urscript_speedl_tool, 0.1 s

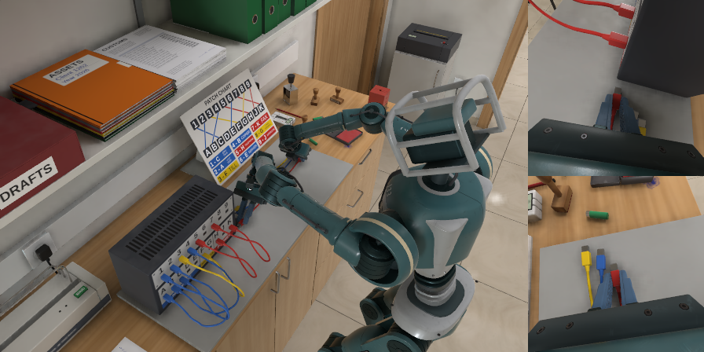R 139 1121 1379, 28 85 45, 86 -1 -51, 14. L -75 1120 1048, -32 76 -56, -86 0 50, 14. Base. Camera 1150, 0 66 75, 100 0 0

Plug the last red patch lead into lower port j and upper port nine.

speedl(in_tool([0.027, 0.003, -0.048, 0.00, 0.00, 0.00]), a=5) # right
rq_move(254) # right
speedl(in_tool([0.033, -0.002, -0.050, 0.00, 0.00, 0.00]), a=5) # left
rq_move(254) # left
set_base([0.000, 0.000, 0.00])
